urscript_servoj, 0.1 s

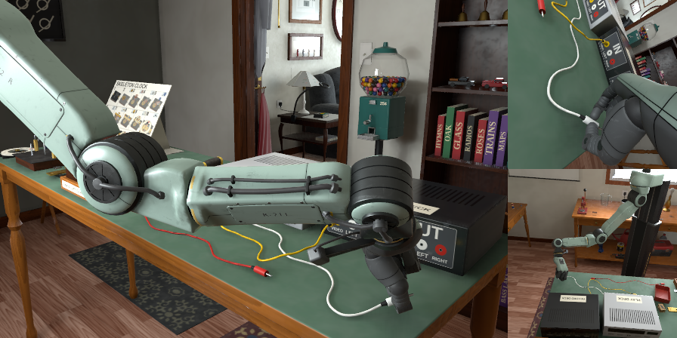R joints 16 41 56 43 -87 -109, 766 -49 24, 37 1 -93, 4 100 3, 0, tips 22 42 129, 25 67 131, 8 54 75, -13 52 67. Torso joints 640. Base. Camera 567 -685 405, -4 97 -26, 100 4 -1
servoj([0.2795, 0.7139, 0.9776, 0.7449, -1.5173, -1.9095])
rq_move(255)
set_thumb([0.022, 0.042, 0.129])
set_index([0.025, 0.067, 0.131])
set_middle([0.008, 0.054, 0.075])
set_ring([-0.013, 0.052, 0.067])
set_torso([0.640])
set_base([0.000, 0.000, 0.0000])

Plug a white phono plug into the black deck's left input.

servoj([0.2661, 0.7203, 0.9324, 0.7501, -1.5273, -1.9651])
rq_move(254)
set_thumb([0.023, 0.053, 0.124])
set_index([0.027, 0.057, 0.125])
set_middle([0.008, 0.055, 0.075])
set_base([0.000, 0.000, 0.0002])
